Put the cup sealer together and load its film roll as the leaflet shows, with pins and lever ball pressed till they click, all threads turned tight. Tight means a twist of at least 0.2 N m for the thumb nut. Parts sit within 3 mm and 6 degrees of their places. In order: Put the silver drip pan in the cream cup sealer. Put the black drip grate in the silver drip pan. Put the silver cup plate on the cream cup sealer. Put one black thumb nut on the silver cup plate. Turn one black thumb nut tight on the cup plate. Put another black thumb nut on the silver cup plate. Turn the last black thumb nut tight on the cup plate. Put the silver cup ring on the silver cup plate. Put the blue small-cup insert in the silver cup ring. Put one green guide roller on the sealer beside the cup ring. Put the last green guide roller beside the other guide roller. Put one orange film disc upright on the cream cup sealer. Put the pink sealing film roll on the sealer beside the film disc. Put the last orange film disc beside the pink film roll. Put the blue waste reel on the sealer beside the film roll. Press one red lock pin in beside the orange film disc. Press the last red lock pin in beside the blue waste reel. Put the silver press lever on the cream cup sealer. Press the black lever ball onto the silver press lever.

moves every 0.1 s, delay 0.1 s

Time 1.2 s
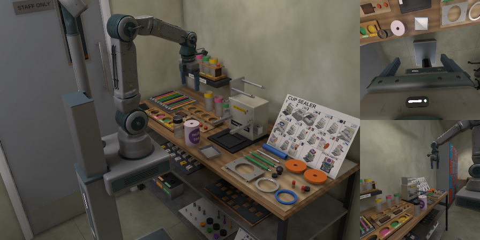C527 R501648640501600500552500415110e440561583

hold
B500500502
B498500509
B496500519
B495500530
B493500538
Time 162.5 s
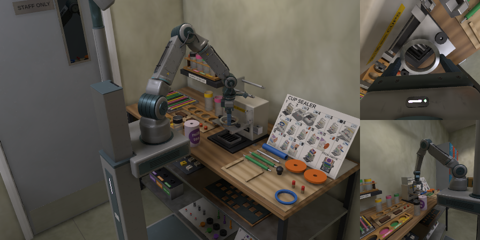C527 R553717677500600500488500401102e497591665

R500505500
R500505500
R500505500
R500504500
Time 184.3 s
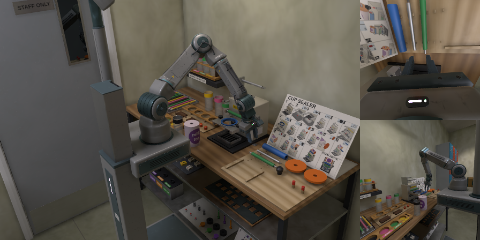C527 R580727634517598513420521443032e517605662

R522528470491500513500e530549498
R516520477494500509500e521536496
R511513485496500505500
R505505493
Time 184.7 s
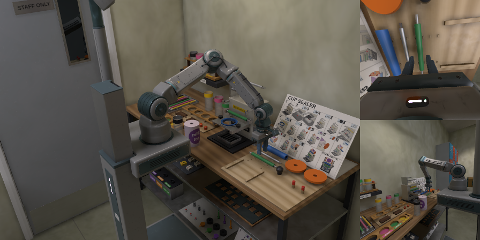C527 R589738623501600501418501442032e530625662

R501501498
hold
R500500500
hold
R500505501
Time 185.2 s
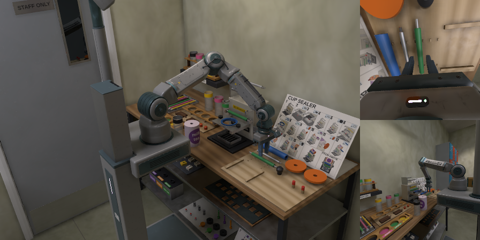C527 R590739621500600500418500442032e531628661

R499510501
R499516501
R500519500
R500518500
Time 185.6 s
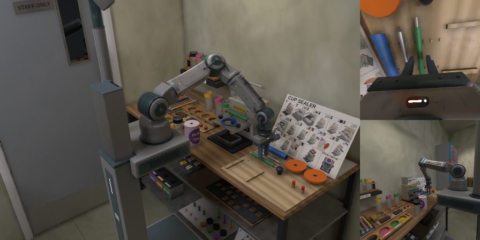C527 R589744622500600500418500442032e532630661

R500514500
R499508500
hold
hold
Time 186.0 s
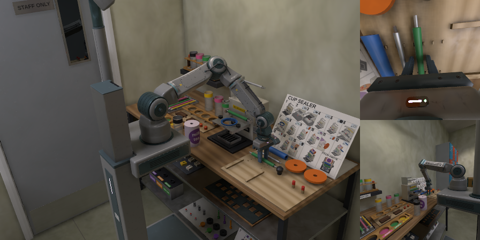C527 R590749622500600500418500442032e534634660

R500499500500500500476
hold
hold
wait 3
R500493500
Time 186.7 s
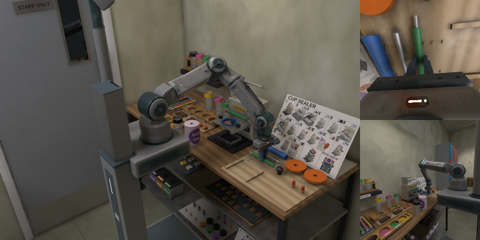C527 R590749622500600500418500442017e534634660

R500485501e495491503
R497476505501500499500e490483506
R493471511502500497500e486475507
R490460517504500495500e478462508
